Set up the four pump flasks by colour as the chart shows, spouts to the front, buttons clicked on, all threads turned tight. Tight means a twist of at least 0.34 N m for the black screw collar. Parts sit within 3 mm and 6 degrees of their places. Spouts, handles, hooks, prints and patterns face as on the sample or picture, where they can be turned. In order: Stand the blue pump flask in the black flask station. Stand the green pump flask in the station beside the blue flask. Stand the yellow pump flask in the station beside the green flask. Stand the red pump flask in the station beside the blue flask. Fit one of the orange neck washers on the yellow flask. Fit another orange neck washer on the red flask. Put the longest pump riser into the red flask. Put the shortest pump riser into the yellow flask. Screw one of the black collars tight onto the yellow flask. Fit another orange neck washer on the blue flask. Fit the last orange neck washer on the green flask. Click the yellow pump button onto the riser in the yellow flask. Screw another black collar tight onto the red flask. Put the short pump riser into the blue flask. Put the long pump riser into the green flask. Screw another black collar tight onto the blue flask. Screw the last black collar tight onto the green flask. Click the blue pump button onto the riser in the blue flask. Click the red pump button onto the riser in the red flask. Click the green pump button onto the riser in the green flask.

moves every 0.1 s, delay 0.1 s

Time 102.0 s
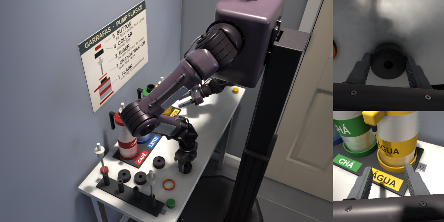C542 R517759554413549497496500600050e590664596 L523775460500600500561500579054e481656414

R500495498500503501500 L500490500500500500490
R499489497501506501500 L500481501e495490495
R500482495501511500500 L497474505e493487495
R500477494500515500500 L492469511e493487496
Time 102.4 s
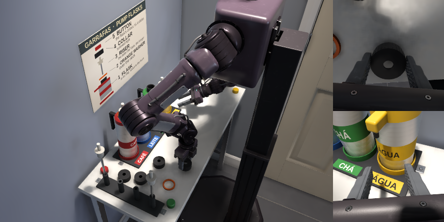C542 R517756553412548503503499600050e591665595 L522769461500600500561500579053e480654413

R499475493500516500500 L486466520500500500500e492489502
R499474493500517500500e506514486 L481464527e490490509
R499474493500517501500e510517481 L479464530e488491515
R500476494500516501500e510518478 L479464531e488491519
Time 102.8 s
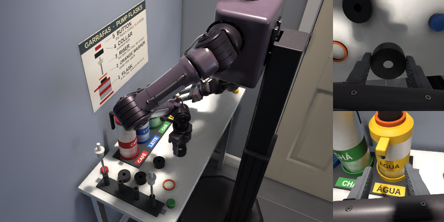C542 R516745550416549524528500596050e593668591 L515754471500600500561500579053e477649413

R499481495500513500500e506516479 L479464531e487490522
R497488498500510500500e503512483 L478465530e487489524
R490498504e502508489 L478466531e488488524
R484507508500502501500e502504494 L478466532e489487525
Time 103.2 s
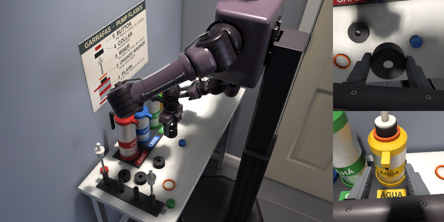C542 R515738548422549538544500590050e596675583 L505738484500600500561500579053e471644422

R483511509e503503495 L478467533e487479528
R485509508500500500500e503502496 L478467533e485467532
R493505504e502501498 L478468534e487459534
R499501500 L478469534500499500500e491461532
